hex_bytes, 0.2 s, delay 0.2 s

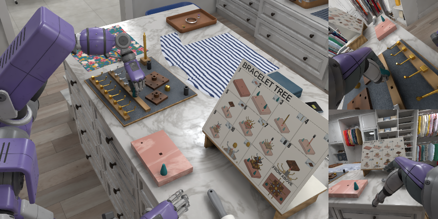R -6 863 612, 8 64 77, 88 -41 25, 96, tips 15 -12 123, 21 106 124, 4 106 125, -13 107 122. L -132 957 1260, 0 100 0, -56 0 83, 8, tips 15 -30 125, 15 -63 126, 7 -44 74, -10 -40 66. Base. Camera 1904, 0 64 77, 100 0 0

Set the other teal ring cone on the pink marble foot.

80080080080080080000080080080080080080080080080080080080080C7DF750800800800FFF8017F07FD8008008008017FE7DE8007FF7DC800800800
